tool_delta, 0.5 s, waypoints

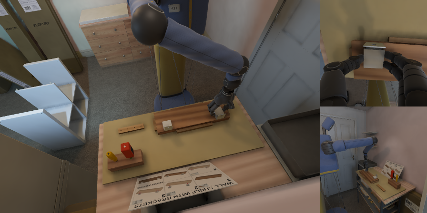R 314 823 518, 0 100 0, -98 0 -20, 49, tips 0 -36 176, 15 35 178, -15 35 178. Camera 914, -6 82 57, 100 7 0

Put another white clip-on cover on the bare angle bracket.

R509499509500500500485t500524493i500481495m500481495
